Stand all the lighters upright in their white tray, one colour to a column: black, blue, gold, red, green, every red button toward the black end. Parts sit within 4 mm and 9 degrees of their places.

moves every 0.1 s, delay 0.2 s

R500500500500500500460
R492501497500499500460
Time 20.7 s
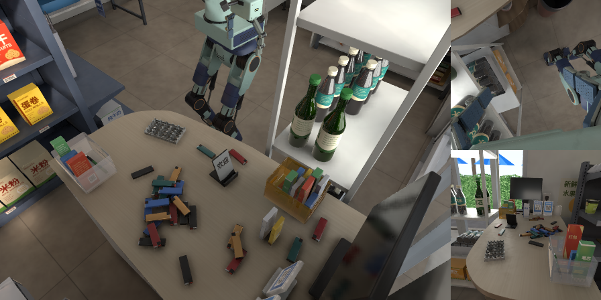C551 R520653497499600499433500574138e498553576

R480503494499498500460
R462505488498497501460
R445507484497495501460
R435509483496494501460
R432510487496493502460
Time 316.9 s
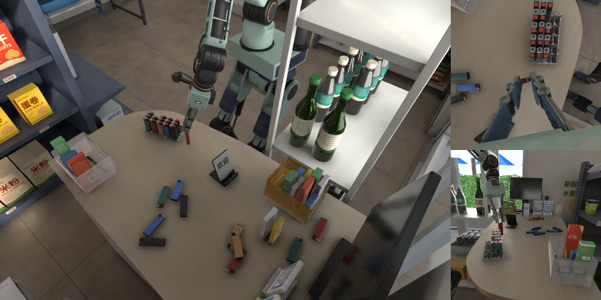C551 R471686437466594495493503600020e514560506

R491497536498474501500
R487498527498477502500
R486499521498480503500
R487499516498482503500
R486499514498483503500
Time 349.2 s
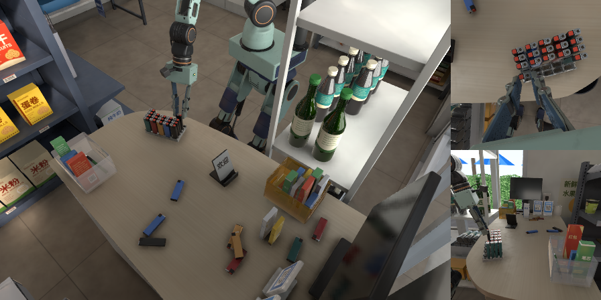C551 R461694453489595470407500536022e495563525

R498500495504500499500
hold
R499500498
hold
hold
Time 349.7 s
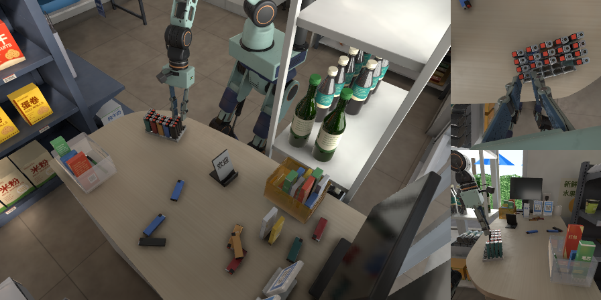C551 R460695451491597476407500536022e494564522

hold
R500500500500500500510
R500500500500500500507
hold
hold
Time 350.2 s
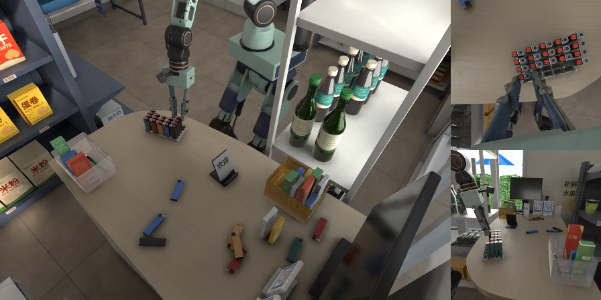C551 R460695451491597476407500536029e494564522

R500498500
R501490502
R501483500500497501505
R500479489500487505500
R499482474500475509500
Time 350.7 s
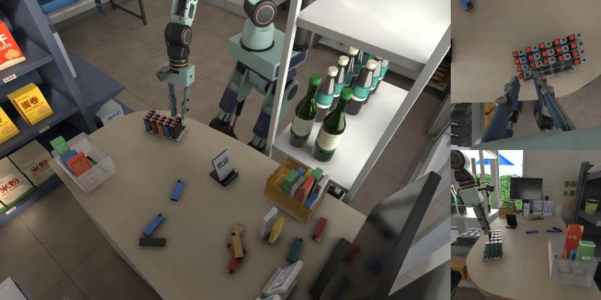C551 R460691451490596475406499535031e496562524

R498493460500465514500
R497505453500461516500
R497510449501459518500e482519474
R496510449501459519500
R497509449502460520500
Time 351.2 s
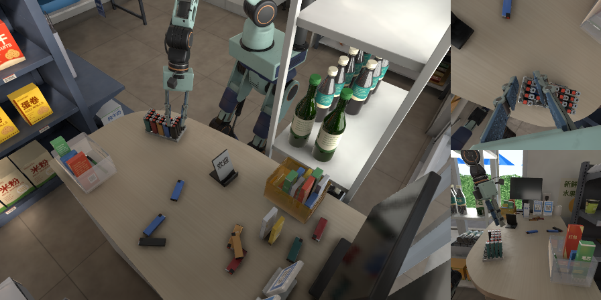C551 R458688430484594469407475472034e491568516

R497510449503460521500
R497510448503460522500
R496510450504462522500
R497510449505462523500
R497510448505461524500
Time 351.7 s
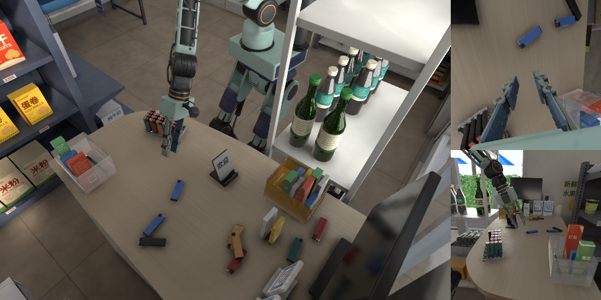C551 R456693402475588461466454418034e485580499

R496510450506463524500
R496510449507463525500
R496510449507464526500
R496511448508464526500
R496513450508465526500
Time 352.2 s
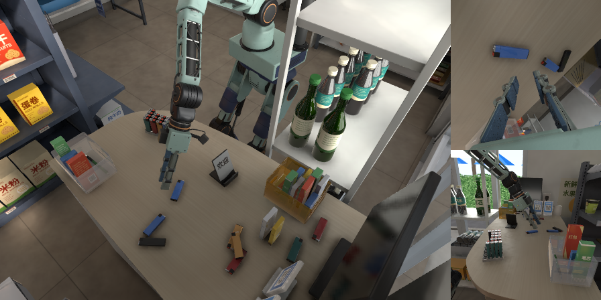C551 R454699374467582453547471417034e484598482

R496515457507470524500
R498513473504482515500
R500510491
R499505500
hold
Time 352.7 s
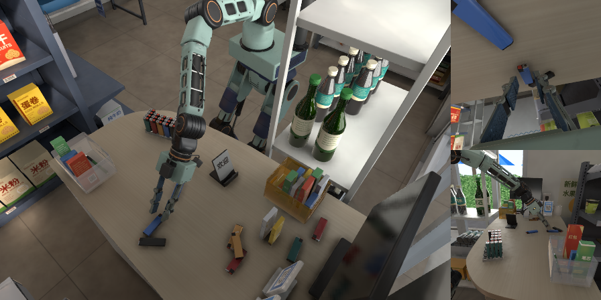C551 R452705356463577448582501443034e487614471

hold
hold
R500505500
R501509499
R501510499
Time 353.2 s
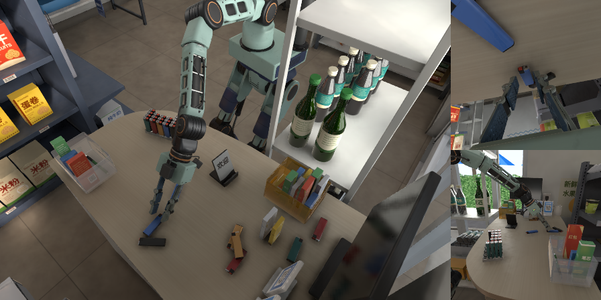C551 R452706356463576447582500443034e487614471

R500507500500500501479
R499504501
hold
hold
R500501500
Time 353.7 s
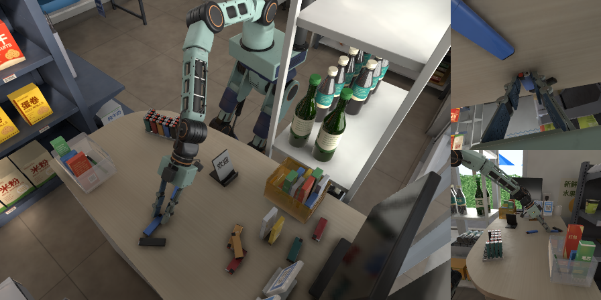C551 R452709356462576447582501443023e488616470

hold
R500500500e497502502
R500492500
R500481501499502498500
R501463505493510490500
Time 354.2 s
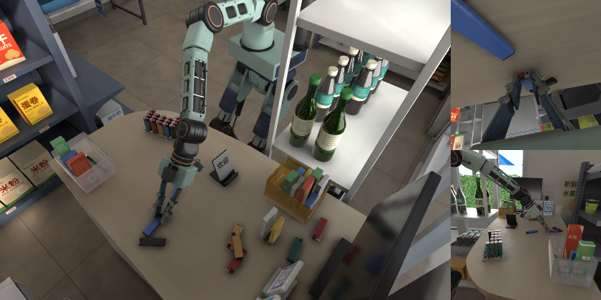C551 R452709356462576447582501443022e487615470

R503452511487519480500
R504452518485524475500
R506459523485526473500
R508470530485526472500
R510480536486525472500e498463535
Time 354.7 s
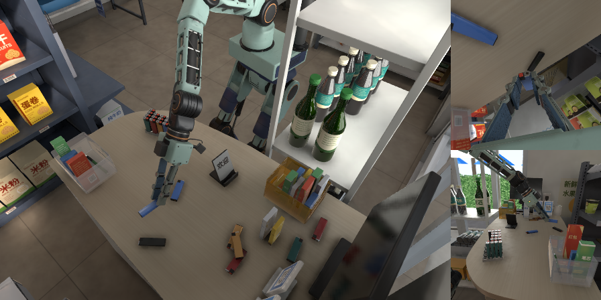C551 R454686364469575441551461424023e485596483

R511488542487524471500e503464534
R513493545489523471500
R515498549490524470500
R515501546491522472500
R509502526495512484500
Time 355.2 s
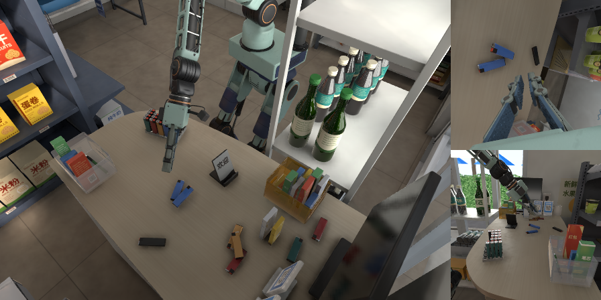C551 R461679387481572434486431429013e492575499

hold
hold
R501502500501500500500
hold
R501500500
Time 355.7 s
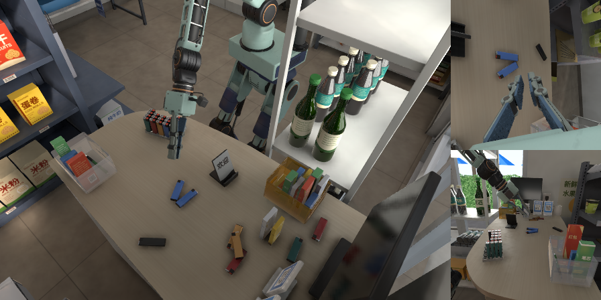C551 R463680393483572432469431435013e496571501

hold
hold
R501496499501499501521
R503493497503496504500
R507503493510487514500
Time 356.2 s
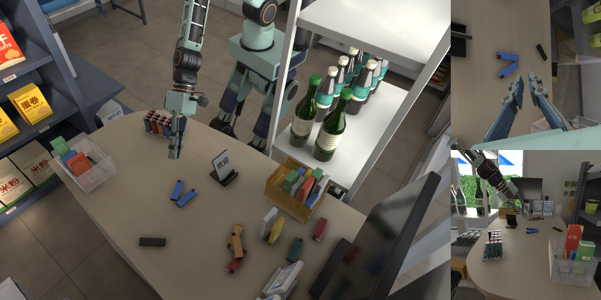C551 R464679393484572433470431434013e495571502

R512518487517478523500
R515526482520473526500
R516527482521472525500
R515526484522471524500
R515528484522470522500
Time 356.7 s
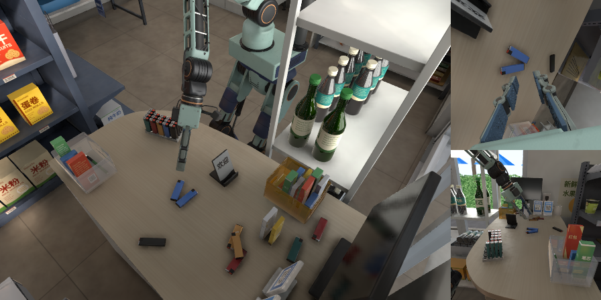C551 R470688386477583450524455414034e486583494

R515533485522470519500
R513535486521472515500
R508526492512483509500
R503515498
R499505500500499501500
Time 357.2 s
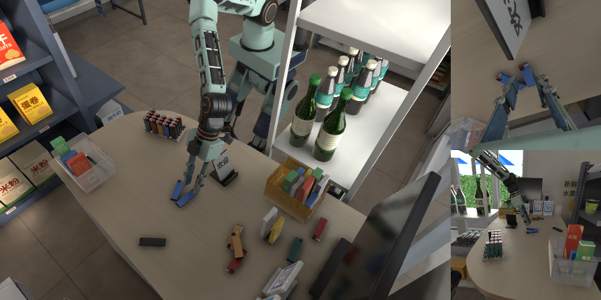C551 R477705378470590470571500430034e489600476

hold
hold
hold
R500505501499501500500
R500510501
